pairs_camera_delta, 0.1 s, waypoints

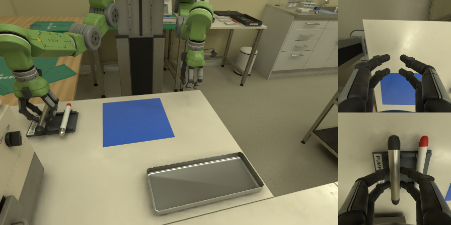R -436 8 685, -6 78 63, 97 -9 21, 19, tips 18 -17 147, 18 18 146, -18 18 146, -18 -17 146. L 84 -118 806, -7 78 63, 25 62 -74, 21, tips 18 19 147, 18 -18 146, -18 -18 146, -18 18 146. Base. Camera 516, 7 -78 -63

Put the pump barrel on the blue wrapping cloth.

R: position x=+1 y=-19 z=-16 rotation rx=+0.0 ry=-0.3 rz=+0.4 grip=-15 thumb thumb_x=+0 thumb_y=+8 thumb_z=-3 index index_x=+0 index_y=-12 index_z=-4 middle middle_x=+0 middle_y=-12 middle_z=-4 ring ring_x=+0 ring_y=+10 ring_z=-3 | L: position x=+0 y=+0 z=+0 rotation rx=+0.1 ry=+0.2 rz=-0.2 grip=+1 thumb thumb_x=+0 thumb_y=+0 thumb_z=+0 index index_x=+0 index_y=+0 index_z=+0 middle middle_x=+0 middle_y=+0 middle_z=+0 ring ring_x=+0 ring_y=+0 ring_z=+0 | base forward=+0 left=+0 turn_left=+0.0
